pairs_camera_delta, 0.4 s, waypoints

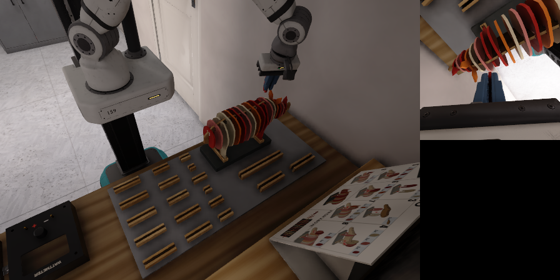R 194 -180 778, -7 45 89, -99 7 -11, 5. Base. Camera 1495, 3 -67 -74

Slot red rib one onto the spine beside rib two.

position x=+128 y=-13 z=+96 rotation rx=+0.8 ry=-14.8 rz=-17.2 grip=-5 | base forward=+0 left=+0 turn_left=+0.0
